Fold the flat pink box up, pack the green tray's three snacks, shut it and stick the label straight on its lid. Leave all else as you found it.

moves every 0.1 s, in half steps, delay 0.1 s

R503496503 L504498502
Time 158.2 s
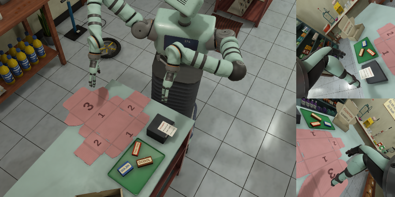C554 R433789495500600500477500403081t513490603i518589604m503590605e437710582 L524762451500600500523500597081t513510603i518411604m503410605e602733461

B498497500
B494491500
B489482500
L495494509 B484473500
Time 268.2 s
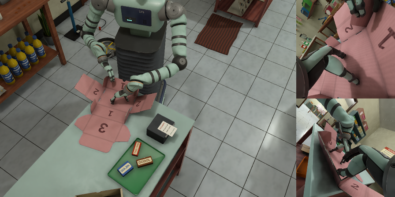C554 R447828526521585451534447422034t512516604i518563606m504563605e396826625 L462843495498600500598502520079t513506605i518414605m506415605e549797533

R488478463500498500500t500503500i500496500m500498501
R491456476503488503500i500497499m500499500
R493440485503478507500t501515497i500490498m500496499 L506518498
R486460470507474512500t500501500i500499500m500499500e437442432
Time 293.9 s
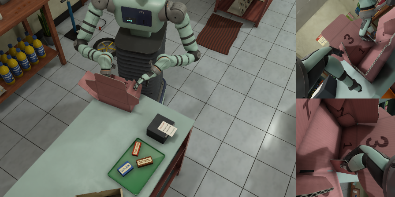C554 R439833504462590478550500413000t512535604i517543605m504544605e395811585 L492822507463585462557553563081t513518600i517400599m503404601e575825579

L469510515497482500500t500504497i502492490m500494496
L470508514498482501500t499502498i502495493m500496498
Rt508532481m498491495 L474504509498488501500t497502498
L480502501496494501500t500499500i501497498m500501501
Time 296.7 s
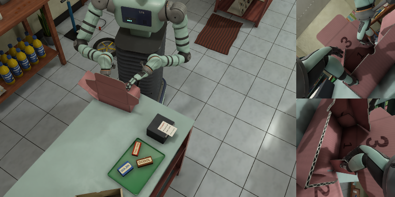C554 R439833504462590478550500413000t513534604i517543605m506544604e395811585 L481823506463583457553556563081t512507603i517401597m503408604e563829580

L494500492508492494500t499511496i500499500m501494496
L494500489509492492500t501514494i500499500m500492495
L493500488509492492500t501511495
L493500488509490492500t500506496m500496498
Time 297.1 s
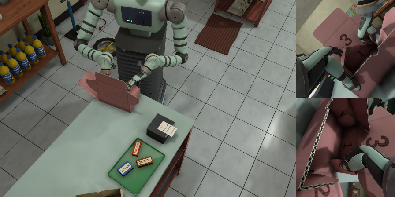C554 R439833504462590478550500413000t514534604i517543605m506544604e395811585 L480823504469587461551550570081t513520598i517399597m503400599e557830578

L494500489509490492500t500502498
L492500491508492494500i501501501
L492502491508496491500e481492477
L494504492514506489500i501502501e494486461
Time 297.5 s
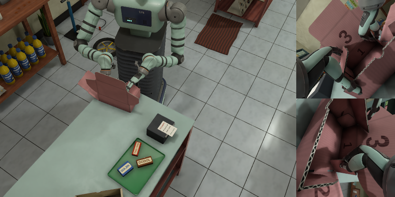C554 R439833504462590478550500413000t514534604i517543605m506544604e395811585 L479824502476591465550542576081t513522596i517398597m504399598e551830575

L495508494519518485500e505480449
L499510496520522484500e516474443
L502510496520520484500e514474447
L505510496520516484500
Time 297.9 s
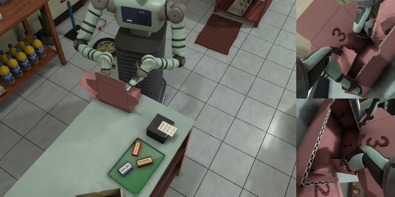C554 R439833504462590478550500413000t514534604i517543605m506544604e395811585 L479827501483597481564525573081t513522596i518399597m504399598e553825564

L505510496519510482500
L505510496517500483500
L505510496516490485500m500502501
L507510497514484489500i500499499
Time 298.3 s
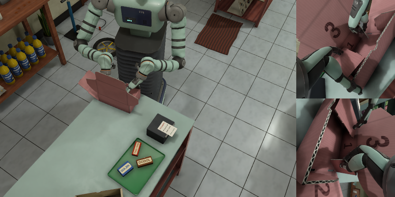C554 R439833504462590478550500413000t514534604i517543605m506544604e395811585 L480829501495600494566507574081t513522596i518400598m504397598e550822558

L510508497509488492500
L516504500503508497500i500499500m498503502
L521502504497526503500m497504502
L524504504495532504500m497505502
